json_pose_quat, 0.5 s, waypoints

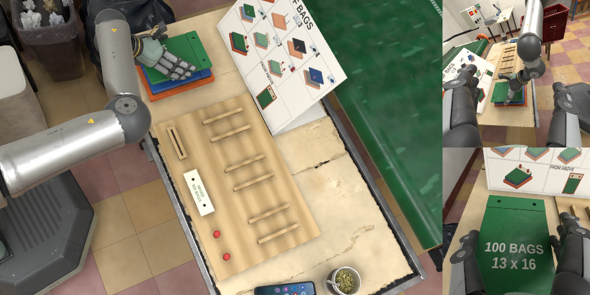R 689 -16 876, 76 -15 -64, -8 -99 14, 126, tips 0 -76 144, 23 79 144, 0 79 144, -23 67 146. L 566 140 1129, 2 -91 -41, -93 14 -35, 126, tips 0 76 145, 23 -74 147, 0 -74 147, -23 -74 147. Base. Camera 281 -617 2013, 29 24 -93, 82 -56 12
{"right": {"position": [0.689, -0.016, 0.876], "rotation": [0.079, 0.905, -0.007, 0.419], "gripper": 0.126, "thumb": [0.000, -0.076, 0.144], "index": [0.023, 0.079, 0.144], "middle": [0.000, 0.079, 0.144], "ring": [-0.023, 0.067, 0.146]}, "left": {"position": [0.566, 0.140, 1.129], "rotation": [0.297, 0.473, -0.693, 0.457], "gripper": 0.126, "thumb": [0.000, 0.076, 0.145], "index": [0.023, -0.074, 0.147], "middle": [0.000, -0.074, 0.147], "ring": [-0.023, -0.074, 0.147]}, "base": [0.000, 0.000, 0.000]}

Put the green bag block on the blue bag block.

{"right": {"position": [0.689, -0.017, 0.870], "rotation": [0.085, 0.898, -0.005, 0.432], "gripper": 0.121, "thumb": [0.000, -0.070, 0.146], "ring": [-0.023, 0.057, 0.149]}}
